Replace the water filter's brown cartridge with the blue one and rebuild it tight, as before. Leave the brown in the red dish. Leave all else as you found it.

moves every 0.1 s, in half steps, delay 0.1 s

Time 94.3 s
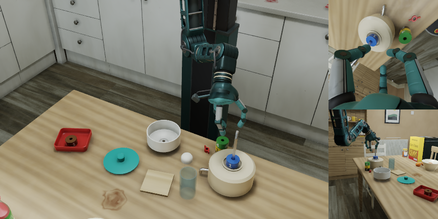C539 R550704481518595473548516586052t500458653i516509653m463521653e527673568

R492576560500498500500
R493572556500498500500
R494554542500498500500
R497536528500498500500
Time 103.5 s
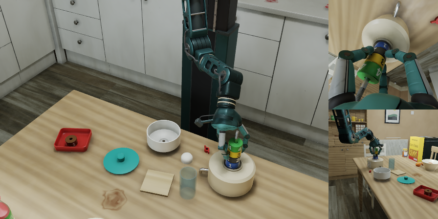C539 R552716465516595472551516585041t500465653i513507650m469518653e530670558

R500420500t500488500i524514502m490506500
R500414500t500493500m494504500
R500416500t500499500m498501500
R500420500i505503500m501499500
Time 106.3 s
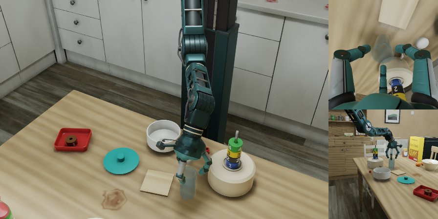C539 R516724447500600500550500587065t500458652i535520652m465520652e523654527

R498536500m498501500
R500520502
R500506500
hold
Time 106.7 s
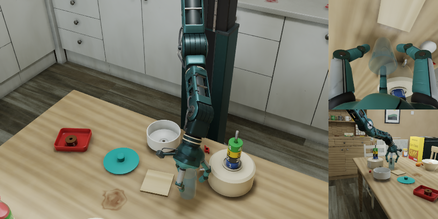C539 R516732447500600500550500587072t500456652i538522653m462522652e523651524

hold
Rt500503500i497498500m502499500
Rt500505500i495497500m504498500
Rt500505500
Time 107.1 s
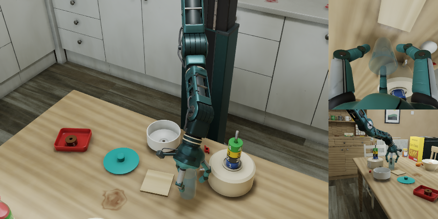C539 R516732446500600500550500587069t500457652i537521653m463522652e523651523

Rt500505500i495497500m504498500
Rt500505500i495497500m504498500
Rt500505500i495497500m504498500
Rt500505500i495497500m504498500
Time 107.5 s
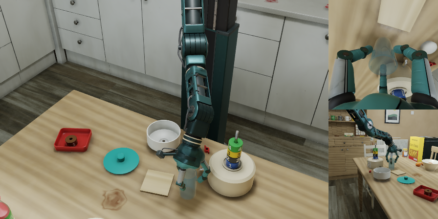C539 R516732446500600500550500587057t500464652i531518653m467519652e523651523

Rt500499500i500500499m504498500
Rt500502500i497498499m501499500
Rt500506499i493496498m505497499
Rt500510497i488493496m509495497
Rt500510497i487492496m511493496
R500498500
R500492500
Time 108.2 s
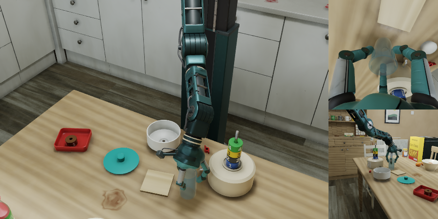C539 R516733446500600500550500587052t500466653i530517652m470517652e523651523

R502480500
R506454501500496500500
R513428505500494500500
R521408508500492500500
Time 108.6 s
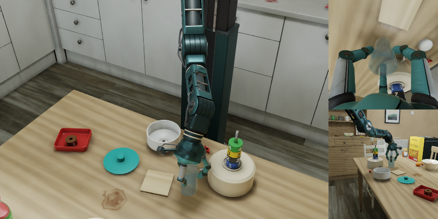C539 R517725447500600500548500588052t500466653i530517652m470517652e523653526

R524400511500490500500
R527396509502490500500
R527398509502492500500
R527396507500492498500
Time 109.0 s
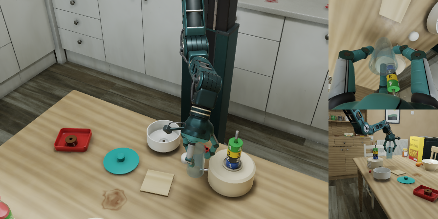C539 R522704449500600500542501591052t500466653i530517652m470517652e525657530

R529396510500490498500
R535398511502490500500
R542404514502490500500
R557418520502488500500
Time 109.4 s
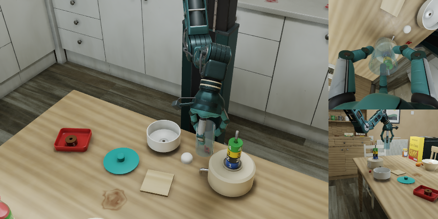C539 R529682451500600500536500593052t500466653i530517652m470517652e528654528

R576436527500488500500
R588460532500490500500
R588480532502492500500
R570492526502494500500
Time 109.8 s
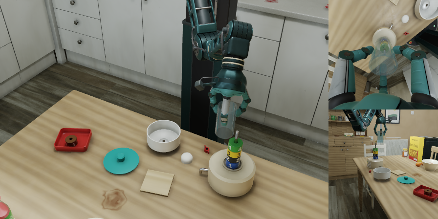C539 R546670458500600499528501596052t500466653i530517652m470517652e536652526

R547498518500496498500
R523500509
R506500501
hold
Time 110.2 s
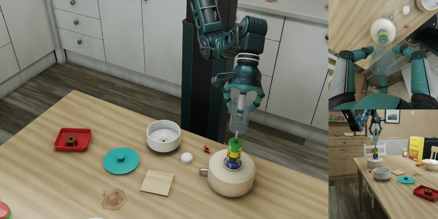C539 R555670461500600500526500597052t500466653i530517652m470517652e541652528

hold
hold
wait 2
R500520500
R500542500
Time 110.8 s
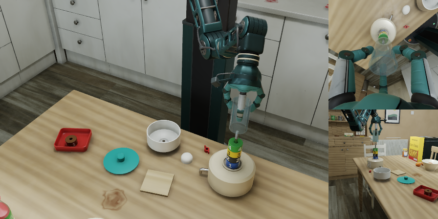C539 R555670461500600500526500597052t500466653i530517652m470517652e541652528

R500564502
R500578502i489492496
R500588502i489492496
R500588500i489492496
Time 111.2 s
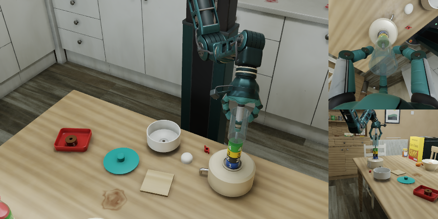C539 R555683461500600500526500597052t500466653i530517652m470517652e539656532

R500586500i489492496
R500582500i489492496
R500566502i489492496
R500546500i489492496
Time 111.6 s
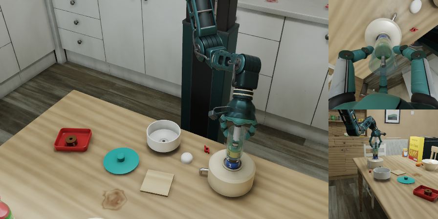C539 R555702461500600500526499597052t500466653i530517652m470517652e537660538

R498530500i489492497
R498522500i489492497
R500516500i489492496
R500512500i489492496
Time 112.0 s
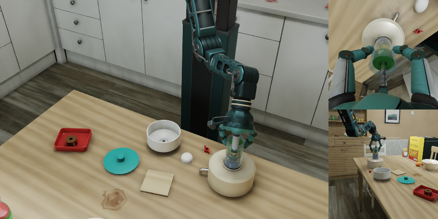C539 R555710461500600500526500597052t500466653i530517653m470517652e537661539

R500508502i489492496
Ri489492496
Ri489492496
Ri489492496
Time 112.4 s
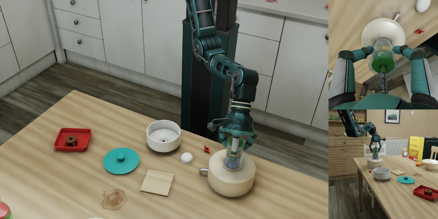C539 R555711461500600500526500597052t500466653i530517653m470517652e537661540

Rt500507498i492494498m508495498
R500500500t500502499i497498499m503498499
R500498500t500499500i501500500m499500500
Rt500499500i501501500m499501500
R500496500t500498500i501501500m498501500
R500480500t500498500i502501500m498501500
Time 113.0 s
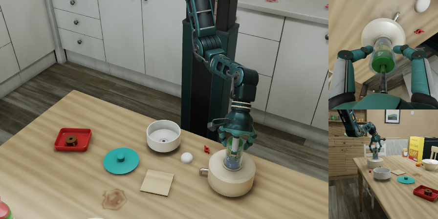C539 R555711461500600500526500597056t500464653i531518653m468518652e537661539

R500458500t500495500i505503500m496503500
R500434500t500490500i509505500m491505500
R498420500t500486500i513507500m487507500
R500418500t500484500i515509500m485509500
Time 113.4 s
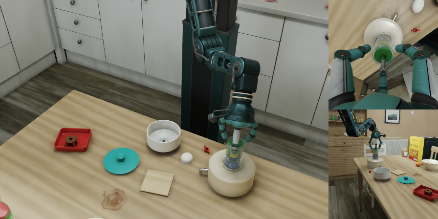C539 R555701461500600500526500597071t500455653i538522653m462522652e537661538

R498424502t500483500i516509500m484509500
R488442510502504500500t500483500i516509500m484509500
R471466521502510500500t500483500i516509500m484509500
R452494537500514500500t500484500i515509499m484509500
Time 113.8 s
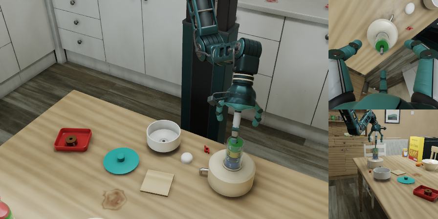C539 R553686462500600500528500596116t500434653i557533653m442533653e538658535

R437516551500516500500t500488499i511506499
R428534557500518502500
R428548557502518502500t500497500
R430556555502518500500
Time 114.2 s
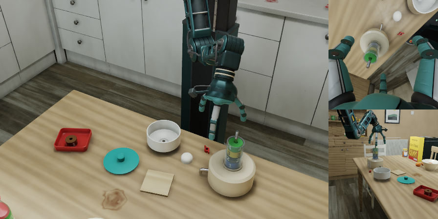C539 R539691473500600499539501592146t500419652i570541652m429541653e532664543

R430556553500518500500
R430556553500518500500
R432558554500520500500
R430558555500520500500
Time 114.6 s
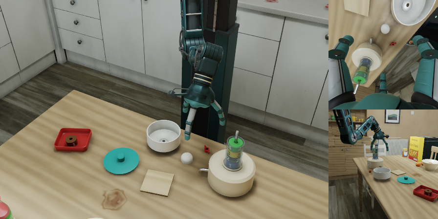C539 R524703485501600500552500586147t500418653i571541652m429541653e525671558

R430556555502518502500
R432556554502518502500
R432558554500518500500
R432556554500518500500
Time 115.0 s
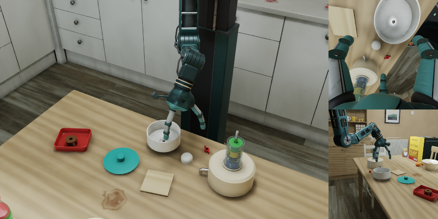C539 R509715497500600500563500577147t500418653i571541652m429541653e521674572

R437552551500516502500
R452540537500512502500
R468528526500510502500
R483514513
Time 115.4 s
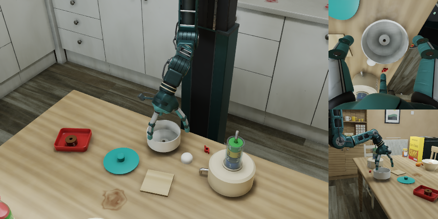C539 R497725506501600500571500570147t500418653i571541652m429541653e521674583

hold
hold
hold
hold
R500518500
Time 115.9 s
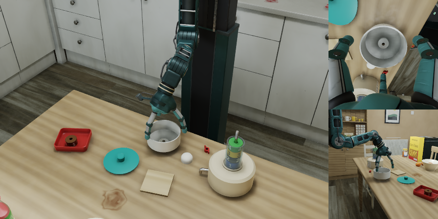C539 R496726507500600500572500569147t500418653i571541652m429541653e522674584

R500534500
R500542500
R500538500
R500522500
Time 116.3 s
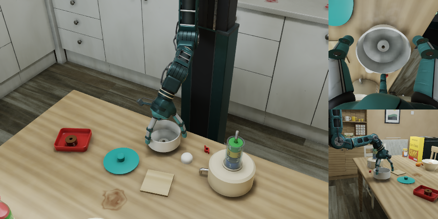C539 R496734507500600500572500569147t500418653i571541652m429541653e522674584

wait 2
Rt500503500i497499500m502499500
Rt500505500i496497500m504498500
Rt500505500i496498500
Rt500503500i496498500m503498500
Rt500502500i496498500m503498500
Rt500502500i496498500m503498500
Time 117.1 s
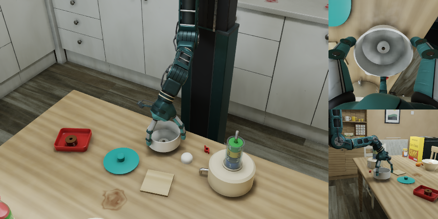C539 R496735507500600500572500569135t500424653i565537653m434538653e522674584

Rt500502500i496498500m503498500
Rt500503500i501500500m503498500
Rt500499500
Rt500501500i496498501
Rt500506501i490494501m507496501
Rt500511502i484491502m513492502
Rt500512502i483490502m515491502
R500492500
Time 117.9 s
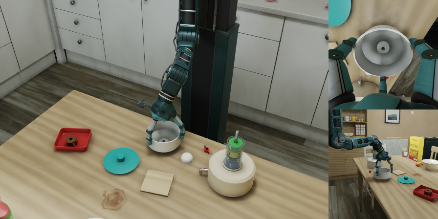C539 R496735507500600500572500569127t500427653i561535653m438536653e522674584

R502482498
R510462490500496500500
R522442480500490500500
R539424469500486500500
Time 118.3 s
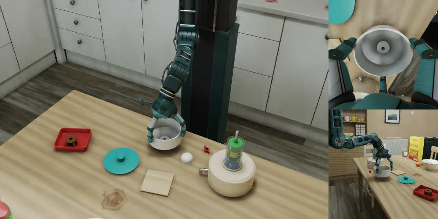C539 R497730506500600500571500570126t500427653i561535653m439535653e522674584

R551416461500484500500
R556414456500484498500
R556414454500484498500
R556416454500484500500
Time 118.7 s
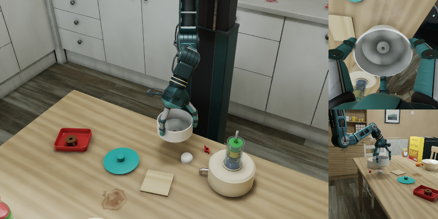C539 R508712498500600500562500578126t500427653i561535653m439535653e521674576

R556416456500484500500
R556416456500484498500
R556416456500484498500
R556416456500482500500
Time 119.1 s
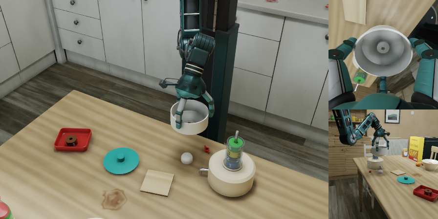C539 R520694488500600500552500585126t500427653i561535653m439535653e523672561

R556416456500482500500
R558418454500484498500
R560424453500484498500
R563440449500484500500
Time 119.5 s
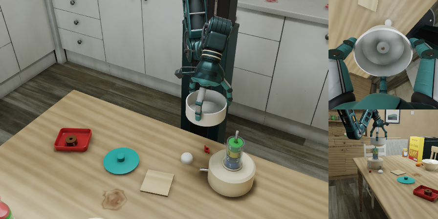C539 R533676478500600500541500591126t500427653i561535653m439535653e529665543

R568458446500484500500
R572488445500486500500
R570512445500486500500
R556522456498488500500
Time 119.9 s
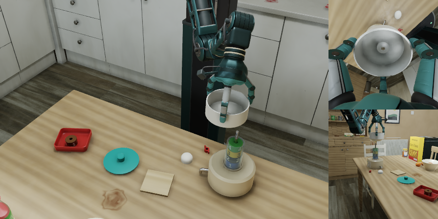C539 R548670466499600501530500595126t500427653i561535653m439535653e537656531

R539520469498492498500
R519512485
hold
R498500502498500500500
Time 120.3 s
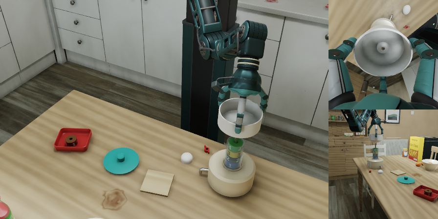C539 R555673461500600501525499597126t500427653i561535653m439535653e541653529

hold
hold
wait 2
R500500500m514491502
R500506502m514491502
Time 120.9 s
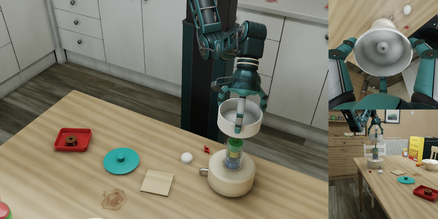C539 R555673461500600500525500597126t500427653i561535653m439535653e541653529

R500510502m514491502
R500510502m513491502
R500510500m513490502
R500510500m513490502
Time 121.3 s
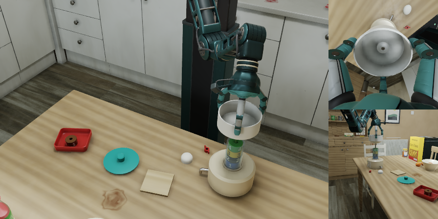C539 R555676461500600500525500597126t500427653i561535653m439535653e540654530

R500510500m513490502
R500510502m513490502
R500510502m513490502
R500510500m513490502
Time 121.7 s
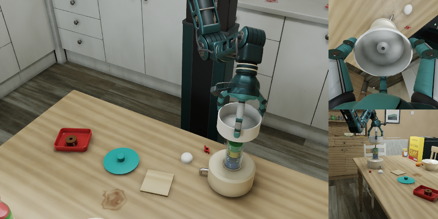C539 R555678461500600500525500597126t500427653i561535653m439535653e540655531

R500506500m513490502
R500502500m513490501
Rm513490501
Rm513490502
Rm513490502
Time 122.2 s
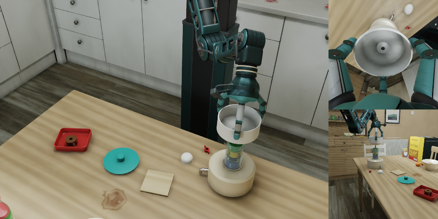C539 R555680461500600500525500597126t500427653i561535653m439535653e540655531

R500506502m513490502
R500520502m513490502
R500530500m513490502
R500530500m513490502
R500526500m513490502
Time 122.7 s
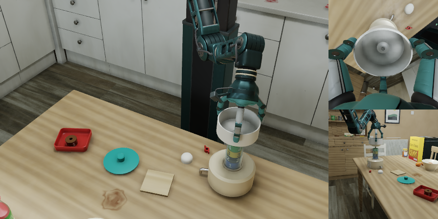C539 R555683461500600500525500597126t500427653i561535653m439535653e539656533

R500520500m513490501
R500512502m513490501
Rm513490502
Rm513490502
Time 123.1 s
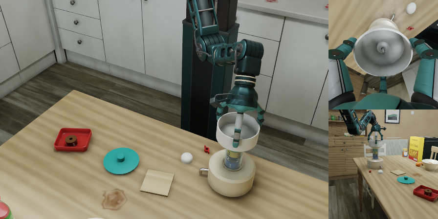C539 R555688461500600500525500597126t500427653i561535653m439535653e539658534

Rm513490502
Rm513490502
R500502500t500506501i492495501m506495501
R500500500t500499500i500500501m500500501
Ri501500500m499500500
Rt500499500i501501500m499501500
R500492500t500498500i501501500m498501500
R500478500t500497500i502501500m498501500
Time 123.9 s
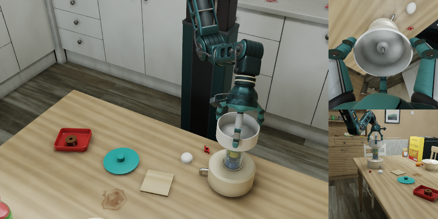C539 R555688461500600500525500597131t500425653i563536653m437536653e539658534

R500468500t500493500i507504500m494504500
R500466500t500495500
R500472498m496502500
hold
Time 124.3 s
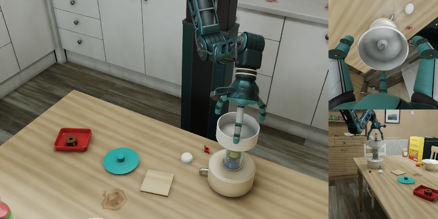C539 R555681461500600500525500597145t500418653i570540653m431540653e539656533

R498498500
Rm499500500
hold
R497492505t500506500i496497500m504498500
R493476513t500512500i491495500m509495500
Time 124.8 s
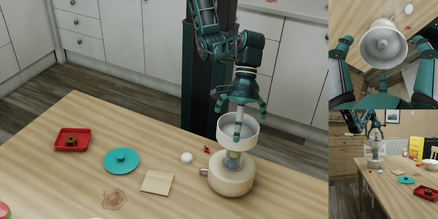C539 R555680461500600500525500597147t500418653i570541653m429541653e540655532

R483466533t500511499i490494499m509495499
R468464559500502500500t500508499i491495499m508495499
R457476575t500505500i490494500m509495500
R454494578502502500500t500505500i489494500m510494500
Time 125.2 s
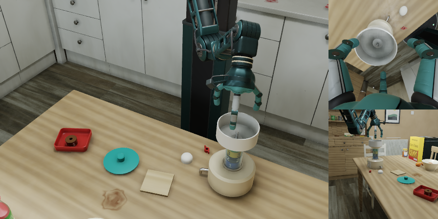C539 R551674468500600499526500597121t500431652i559534652m440535653e538658534

R456522577502502500500t500505500i489494500m510494500
R460552569502502500500t500507500i489494500m510494500
R465574562502502500500t500508500i489494500m510494500
R469584553t500509500i489494500m510494500
